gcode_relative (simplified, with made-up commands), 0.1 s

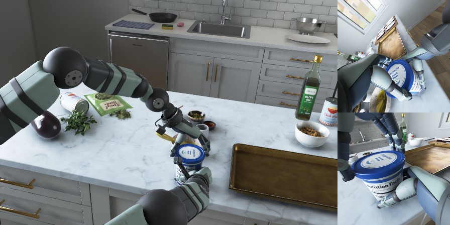R 656 161 35, 0 83 -56, 100 -1 0, 75, tips 12 -7 104, 17 83 106, 3 78 105, -10 76 102. L 651 164 113, 1 -9 -100, -90 44 -4, 81, tips 13 14 101, 17 -91 103, 3 -92 104, -10 -90 102. Camera 170 -467 673, 47 75 -47, 86 -51 4

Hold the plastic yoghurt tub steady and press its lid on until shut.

T1 G91 G1 X0.0 Y0.0 Z0.0 A0.0 B0.0 C0.0 S60.1
T2 G91 G1 X0.0 Y0.1 Z2.0
T2 M100 (thumb) 0.1 0.4 -1.3
T2 M100 (index) -0.1 -0.3 -1.2
